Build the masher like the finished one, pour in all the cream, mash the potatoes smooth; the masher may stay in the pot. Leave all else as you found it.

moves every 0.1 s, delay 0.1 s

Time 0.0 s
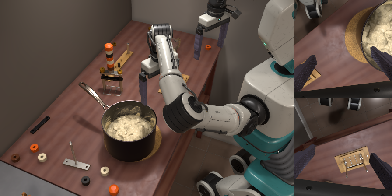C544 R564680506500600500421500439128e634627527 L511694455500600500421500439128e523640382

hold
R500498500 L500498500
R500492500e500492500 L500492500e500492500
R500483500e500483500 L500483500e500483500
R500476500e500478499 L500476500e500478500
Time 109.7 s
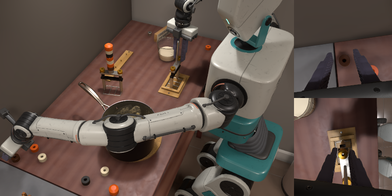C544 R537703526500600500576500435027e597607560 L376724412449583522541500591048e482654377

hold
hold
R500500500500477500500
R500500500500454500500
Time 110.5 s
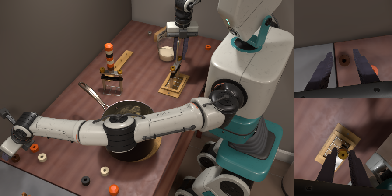C544 R537703527500600500599500514027e597614566 L376724412449583523541500591048e482654377

R500500501500447500500
R500500500500446500500e499511508
R500500499499446500500
R500500499499446500500
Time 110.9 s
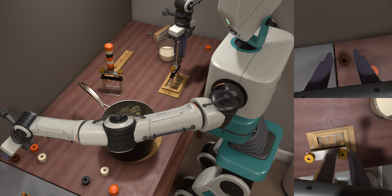C544 R537703527500600500566500575027e596620570 L376724412449583523541500591048e482654377

R500500500500446501500e499511506
R500500500500446501500
R500500500500446500500
R500500500500446500500e498510504
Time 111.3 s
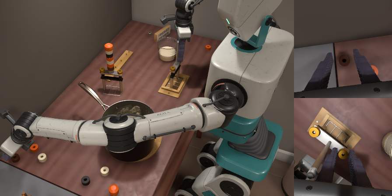C544 R537703526500600500481500598027e595625573 L376724412449583523541500591048e482654377

R500500501500446500500
R500500500500446500500
R500500500500446500500e498509504
R500500500500446500500
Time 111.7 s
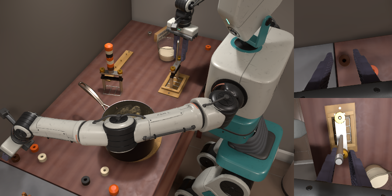C544 R537703527500600500416500553027e594630575 L376724412449583523541500591048e482654377

R500500500500446500500
R500500500500446500500e498509502
R500500500500446500500
R500500500500446500500
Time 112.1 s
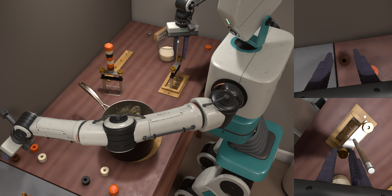C544 R537703527500600500401500485027e593634576 L376724412449583523541500591048e482654377

R500500500500446500500e498507502
R500500500500446500500
R500500500500446500500
R500500500500446500500e497507501
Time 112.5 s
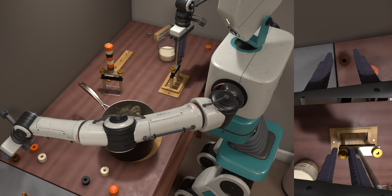C544 R537703527500600500443500418027e593638577 L376724412449583523541500591048e482654377

R500500500500446500500
R500500500500450500500
R500500500500469500500
R500500500500489500500
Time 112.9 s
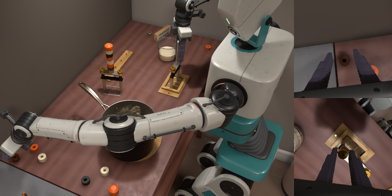C544 R537703527500600500523500403027e592641578 L376724412449583523540500591048e482654377

R500500500500498500500
R500500500500500500473
hold
hold
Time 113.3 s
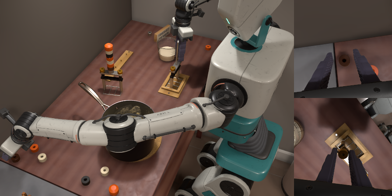C544 R537703527500600500528500404027e592642578 L376724412449583523541500591048e482654377

hold
hold
hold
R500500500500522500500e501494498
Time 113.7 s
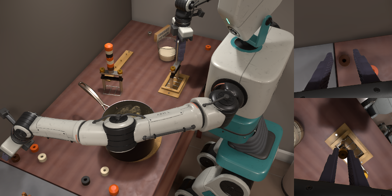C544 R537703527500600500527500404021e592642578 L376724412449583523541500591048e482654377

R500500500500545500500
R500500500500554500500
R500500500500554500500e501490497
R500500500500554499500
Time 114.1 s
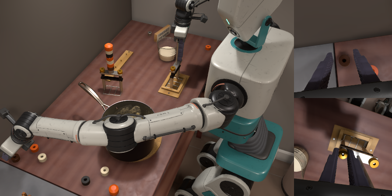C544 R537703527500600500465500406021e592640578 L376724412449583523541500591048e482654377

R500500500500554499500
R500500500500554500500e501491497
R500500500501554500500
R500500500500554499500
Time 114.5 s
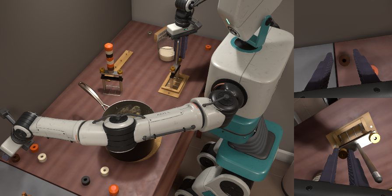C544 R537703527500600500413500451021e593636577 L376724412449583522541500591048e482654377

R500500500500554499500e502490497
R500500500500554500500
R500500500500554500500
R500500500500554500500e502489496
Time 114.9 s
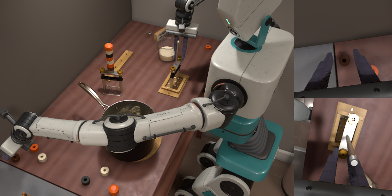C544 R537703527500600500408500539021e594632575 L376724412449583523541500591048e482654377

R500500500500554500500
R500500500500554500500
R500500500500554499500e502489495
R500500500500555499500
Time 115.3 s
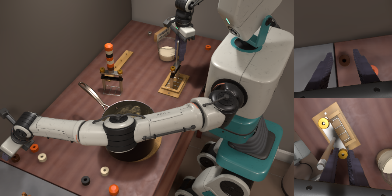C544 R537703527500600500456500590021e595627574 L376724412449583523541500591048e482654377

R500500500500555500500
R500500500500554500500e502487494
R500500500500554500500
R500500500500554500500
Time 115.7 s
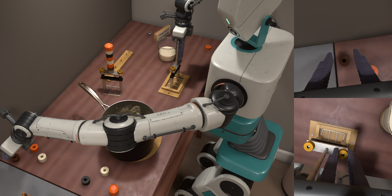C544 R537703527500600500545500589021e596622571 L376724412449583523541500591048e482654377

R500500500500554500500e502487491
R500500500500554500500
R500500500500554500500
R500500500500554499500
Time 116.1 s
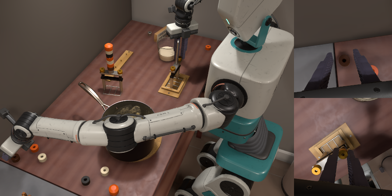C544 R537703527500600500596500529021e597617568 L376724412449583523541500591048e482654377

R500501500500554499500e500483487
R500501500500554500500
R500501500500550500510
R500500500500531499506
